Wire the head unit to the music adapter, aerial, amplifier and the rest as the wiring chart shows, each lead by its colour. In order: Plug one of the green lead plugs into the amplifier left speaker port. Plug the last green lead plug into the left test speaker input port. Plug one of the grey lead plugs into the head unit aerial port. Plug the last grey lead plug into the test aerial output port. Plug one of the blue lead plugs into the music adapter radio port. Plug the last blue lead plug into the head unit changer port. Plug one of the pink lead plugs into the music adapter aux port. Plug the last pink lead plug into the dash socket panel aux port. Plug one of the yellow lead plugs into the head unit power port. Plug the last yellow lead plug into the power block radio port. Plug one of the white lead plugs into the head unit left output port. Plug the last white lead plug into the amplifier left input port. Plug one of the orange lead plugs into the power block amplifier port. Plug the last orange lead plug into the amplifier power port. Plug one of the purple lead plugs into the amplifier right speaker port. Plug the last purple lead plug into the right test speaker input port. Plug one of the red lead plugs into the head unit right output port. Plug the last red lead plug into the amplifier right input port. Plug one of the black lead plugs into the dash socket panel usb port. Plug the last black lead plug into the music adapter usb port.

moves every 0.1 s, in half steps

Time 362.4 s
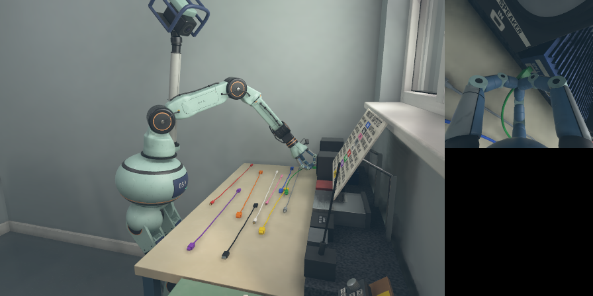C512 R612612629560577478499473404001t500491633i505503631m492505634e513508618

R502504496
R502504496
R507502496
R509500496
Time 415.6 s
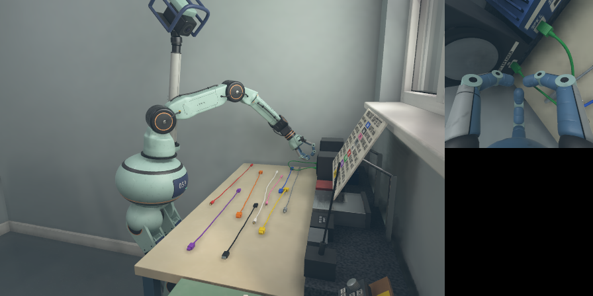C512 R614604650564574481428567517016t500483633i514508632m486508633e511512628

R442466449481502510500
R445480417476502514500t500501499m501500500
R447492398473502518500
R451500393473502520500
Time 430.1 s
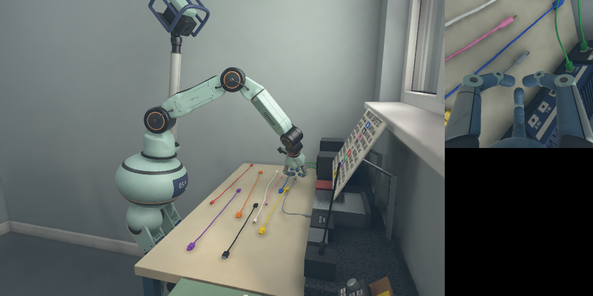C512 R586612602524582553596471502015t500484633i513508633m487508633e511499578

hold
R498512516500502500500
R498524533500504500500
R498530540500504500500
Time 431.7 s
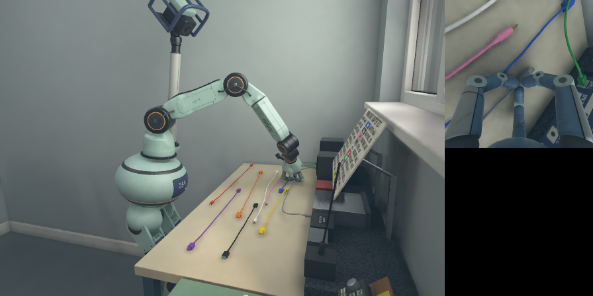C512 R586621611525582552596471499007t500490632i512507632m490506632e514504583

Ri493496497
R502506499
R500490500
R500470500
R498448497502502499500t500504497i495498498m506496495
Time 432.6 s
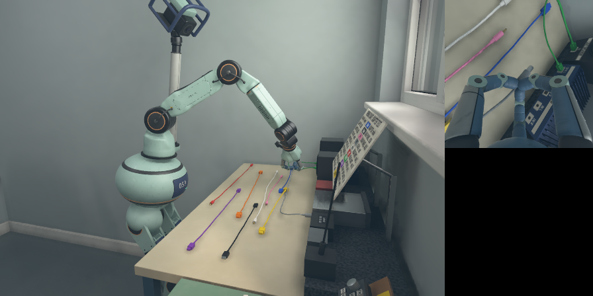C512 R583604604530581550595470492001t500491632i506503629m492506632e506489580

R462478396500522500500
R459492388501524502500
R457498385503524501500
R457502385502526499500
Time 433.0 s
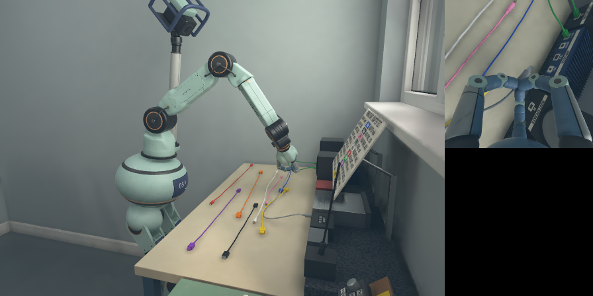C512 R575601580538580545592470475001t500491632i506503630m492506632e499483569

R457500385500528500500
R458500386500526500500
R458502386500528500500
R460502385500528500500
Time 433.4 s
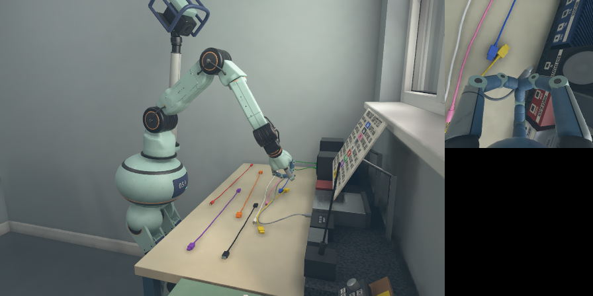C512 R567601554548580537584470456001t500491632i506503630m492506632e493481558

R458500386500528500500
R459500388499530498500
R458500386499530498500
R458502386500530500500
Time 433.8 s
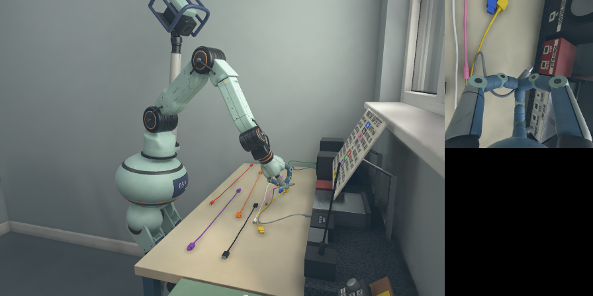C512 R559601532555579527574469440001t500491632i506503630m492506632e486481548

R459502388502530499500t500505497i497498498m506494495
R459500388499530498500
R459500388499530498500
R458500386499530498500i496498498m507494495
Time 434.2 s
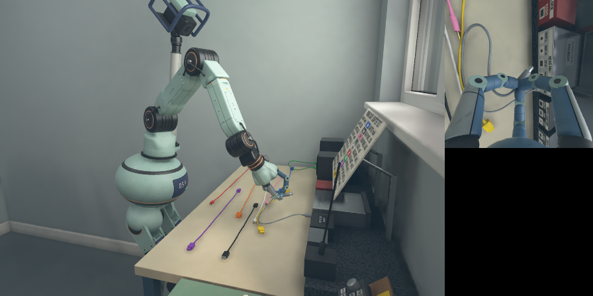C512 R550601506560579514558469425001t500491632i506503630m492506633e480483538

R460500385499530498500i497498498
R461500387499528498500
R459500388499528498500t500506496i495497497m508494494
R459498388499528498500t500507496i495497496m509493493
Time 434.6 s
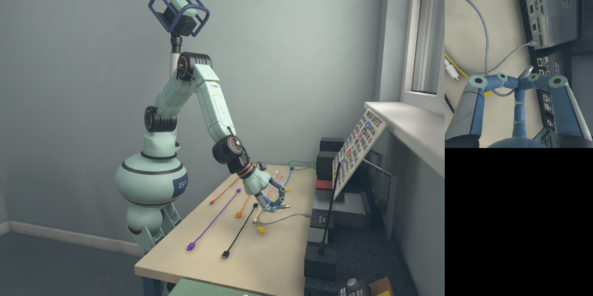C512 R542601480563578501540469414001t500491632i506503630m492506633e474488529

R459500388499528498500i494497496
R462502388499528498500t500507495
R461500387497526499500m509493492
R460502390497526499500
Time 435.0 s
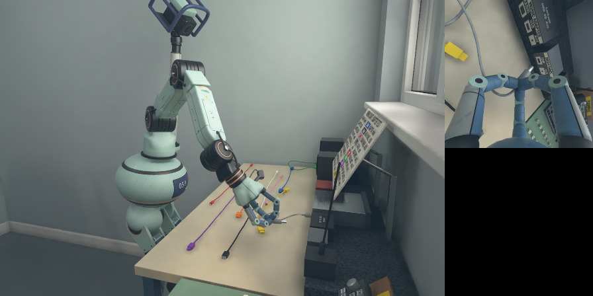C512 R532601452562577487519469407001t500491633i505503630m492506633e469495521

R463506393499524498500
R475514404499520498500
R488522417497518499500
R513528441497514499500
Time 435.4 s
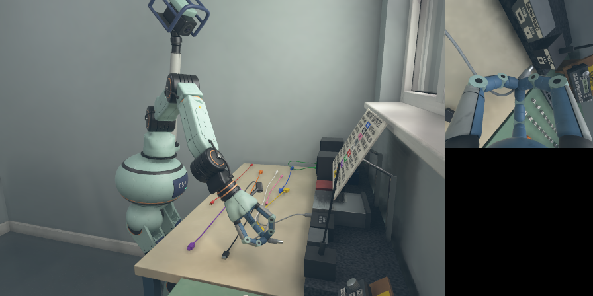C512 R526604430560577477504468405001t500491633i505503630m492506633e465508513

R534528461497512499500
R539526476
R534520487
R523512495t500506496i495497497m508494494
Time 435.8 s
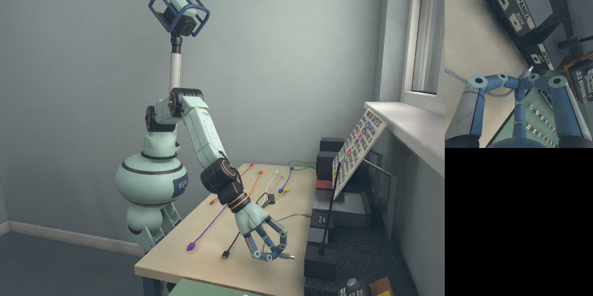C512 R533610424559577473499468405001t500491633i505503630m492506633e469519510

Rt500505497i496498498m507494495
hold
hold
Rt500506496
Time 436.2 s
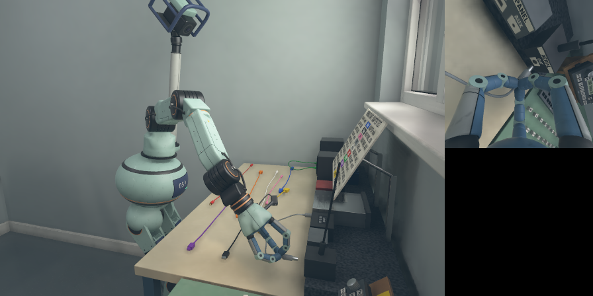C512 R534610423559576473499467405001t500491633i505503631m493506634e469520510

R502502499499500498500
R506504498499500496500
R509504496499500496500
R509504496498500497500
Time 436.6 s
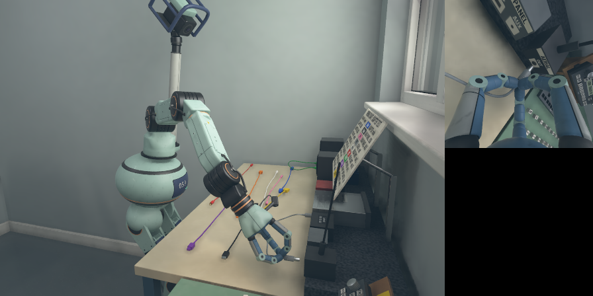C512 R536611423560575473499467406001t500491633i505503631m493506634e469521510

R511504498499500496500
R511504498499500496500
R507504496
R504504495
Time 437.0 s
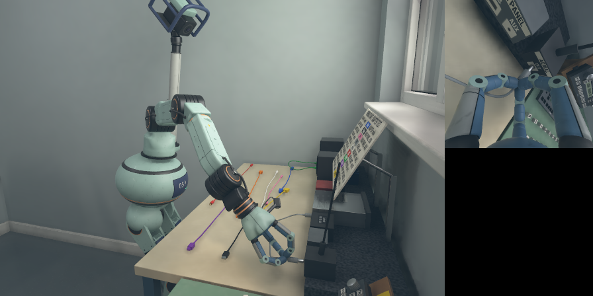C512 R538612422562573472498466406001t500491633i505503631m493506634e470523510

R502504496
R502504496
R502502496
R502502496
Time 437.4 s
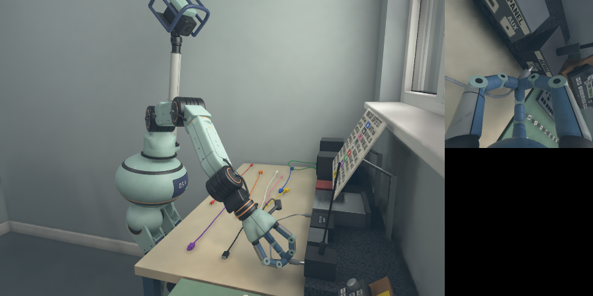C512 R538612421562573472498466406001t500491633i505503631m493506634e470525509

R503502498
R503502498
R505500497
R508500497
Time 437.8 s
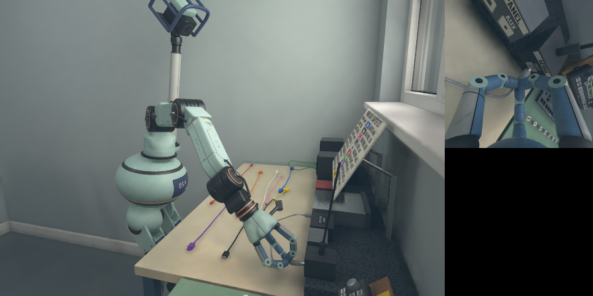C512 R539613421562573472498466406001t500491633i505503631m492506634e470527509

R512500497
R515498497t500507495i495497496m509494493
R515498497t500508495i494497496m510493492
R515500497i493496495
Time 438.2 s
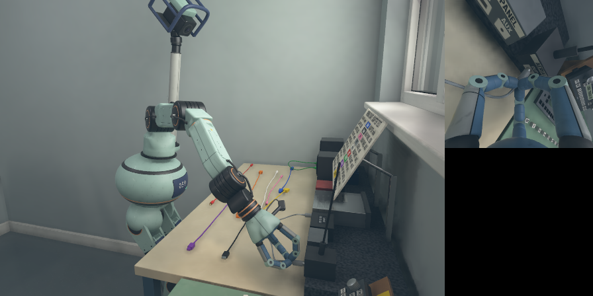C512 R540613420562573472498466406001t500491633i505503631m492506634e470529509

R517500496
R521502496
R523504494
R521504496
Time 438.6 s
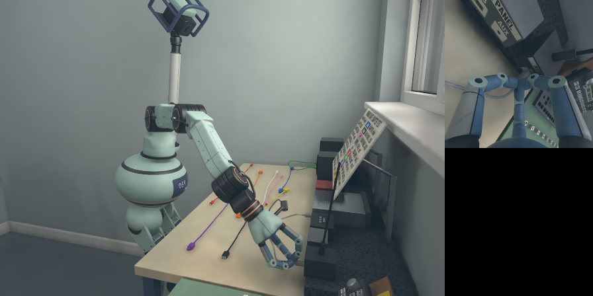C512 R542613420562573472498466406001t500490633i505502630m492505633e471531509

R523502494
R503504498500500500500
R503502501
hold
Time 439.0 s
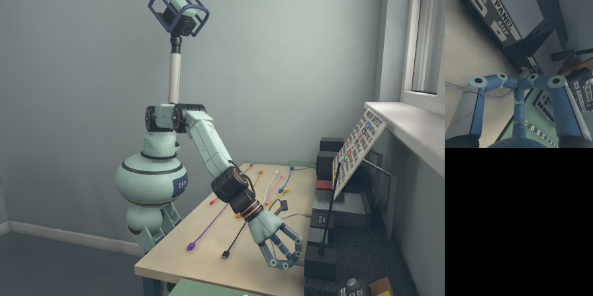C512 R542612420562573473498467406000t500490633i505502630m492505633e471530509

hold
hold
hold
R507502500
R513502498499500498500
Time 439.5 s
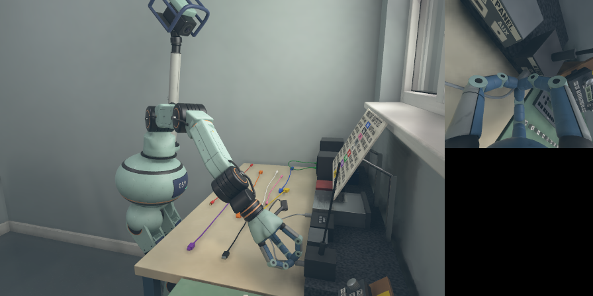C512 R542612420562573472498466406000t500490633i505503630m492505633e471530509

R518502498i494497496
R512502499t500505496i497499498m506496494
R504502502t500499498i504502500m500499497
R501502502t500495500i508505502m495502499
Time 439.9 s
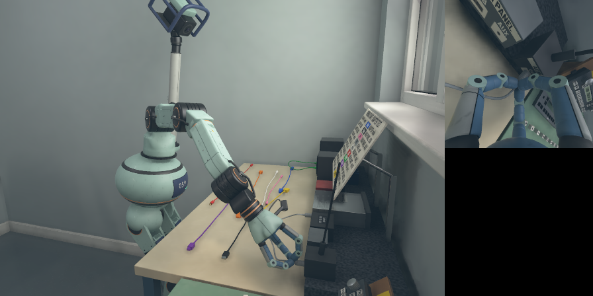C512 R542612420563573472498466406003t500490632i506503629m491506632e471530509

Rt500494501i508505503m495502500
R497500502i508505504m495502501
R495498503t500498500i507504504
R491488504i507504504m499500500
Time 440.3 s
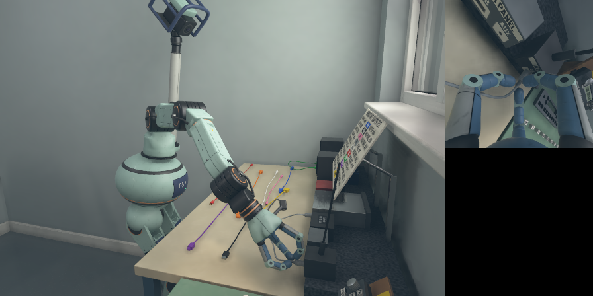C512 R541612420563573472498466406016t500484633i514509633m486508633e471529509

R483476507i501500501
R469462511501498502500i499499499
R460452519502494503500i498499499
R468454545502486506500i498499499
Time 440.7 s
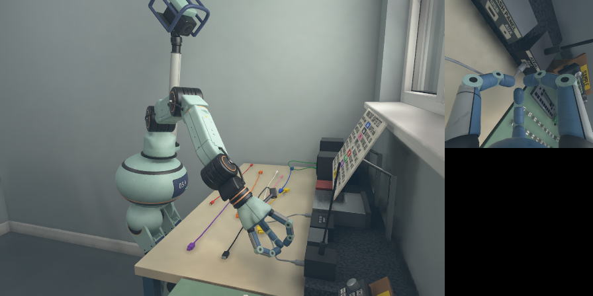C512 R534603424562574474501466406016t500484632i514508633m486508633e468517511

R483466576503478508500
R503480599504472509500
R516492612504468509500
R524500616503464512500
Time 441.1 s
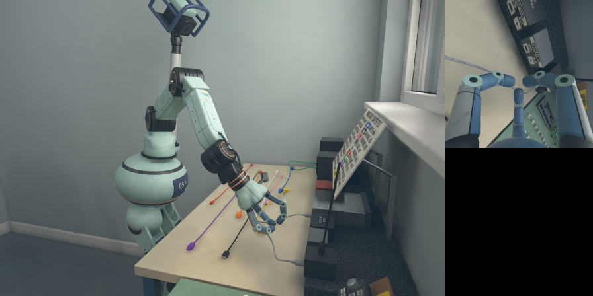C512 R535600446562578488523468408015t500484632i513508633m486508633e469501517

R526500615503464512500
R527500617503464512500
R525500618502462513500
R527500617500460514500
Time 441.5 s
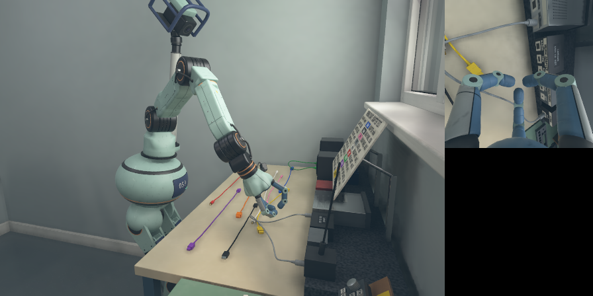C512 R539600469556583503546471416015t500484632i513508633m486508633e474491526

R527500617499460513500
R528500618499460513500
R527500617499460513500
R527500617497460514500
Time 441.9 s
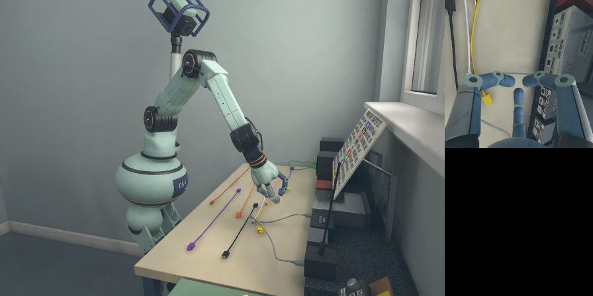C512 R544600495546588516571475434015t500484632i513508633m486508633e479485536

R526500615496462512500
R526500615495464511500
R527502617495464511500
R526504615494466509500
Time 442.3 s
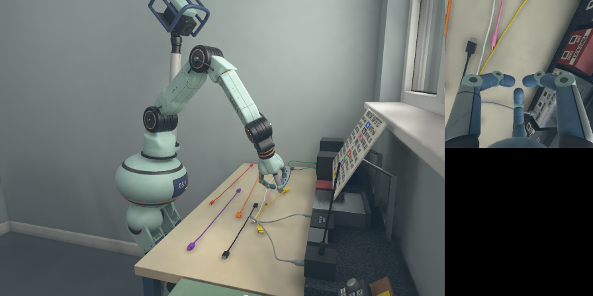C512 R549600521532592523588479458015t500484632i513508633m486508633e485480548

R524506612496468508500
R523514600496472508500
R520522588496476505500
R516530571498480504500
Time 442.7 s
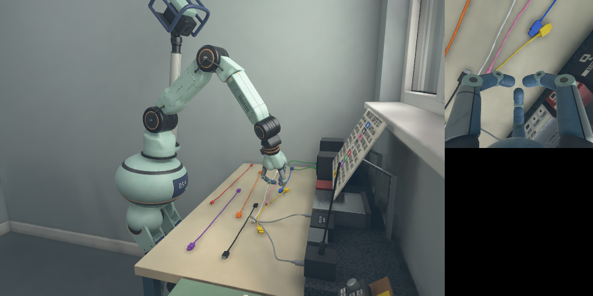C512 R554604545522594525597483481015t500484632i513508633m486508633e491479558

R513534556498484504500
R510536544
R507532532
R501518516
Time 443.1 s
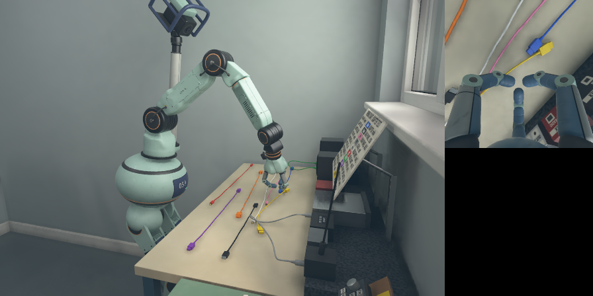C512 R556611554519595525598484486015t500484632i513508633m486508633e496483562

R501504504
hold
hold
R502516506
R502530513498502501500
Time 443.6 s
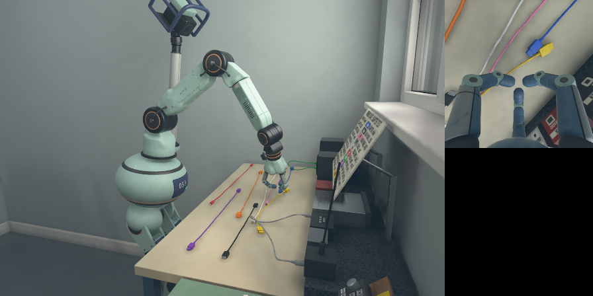C512 R556612555519595525598484486015t500484632i513508633m486508633e497484562

R502534518498504501500
R502532518499504498500
R501528509
R499524503
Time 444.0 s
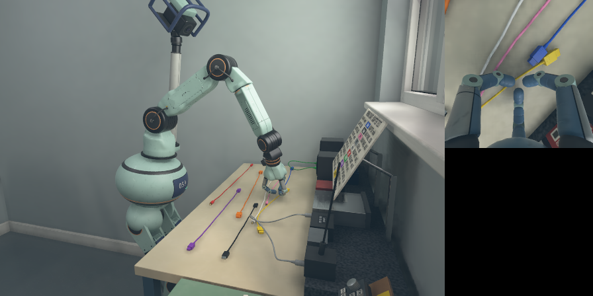C512 R556619558520595524597484484015t500484632i513508633m486508633e500487563

R500518500
R500512500t500505500i496497500m505498500
R500508500
Rt500505500i496497500m505498500
